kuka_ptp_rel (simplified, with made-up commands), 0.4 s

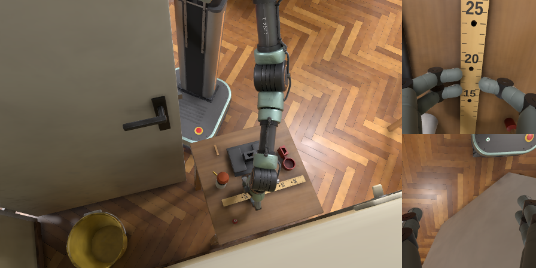R joints -16 0 109 0 -94 -90, 329 -237 48, 0 0 -100, 0 100 0, 126, tips 0 -75 146, 12 74 147, -12 74 147. L joints 22 25 50 24 -75 -157, 489 472 10, 0 0 -100, 77 64 0, 20, tips 0 21 130, 12 -16 131, -12 -16 131. Torso joints 780. Base. Camera 769 366 1141, -35 -13 -93, -40 92 2

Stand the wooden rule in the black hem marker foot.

R: PTP_REL {A1 -0.10, A2 -0.02, A3 0.14, A4 -0.02, A5 -0.04, A6 -0.01}
L: GRIP(3.8)
L: SET_thumb({thumb_x 0.0, thumb_y -2.3, thumb_z -2.1})
L: SET_index({index_x 0.0, index_y 0.9, index_z -1.5})
L: SET_middle({middle_x 0.0, middle_y 0.1, middle_z -1.2})
